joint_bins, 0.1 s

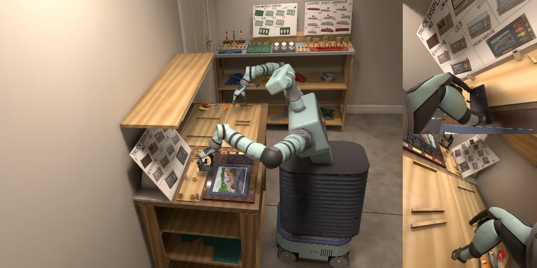R joints 104 100 -53 127 126 -79 46, 482 -219 110, 0 0 -100, 82 58 0, 42, tips 13 2 105, 12 76 106, 5 37 62. L joints 118 97 -84 112 102 -97 104, 580 377 66, 1 1 -100, -85 -53 -1, 34, tips 12 -7 104, 12 -70 105, 6 -37 58. Torso joints 87. Base. Camera 222 1670 1085, 23 -82 -53, -97 -21 -10

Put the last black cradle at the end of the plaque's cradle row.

128 128 128 128 128 128 128 132 128 128 128 128 128 128 128 128 128 125 133 133 132 129 145 97 63 128 128 128 128 128 128 128 128 128 128 128 128 128
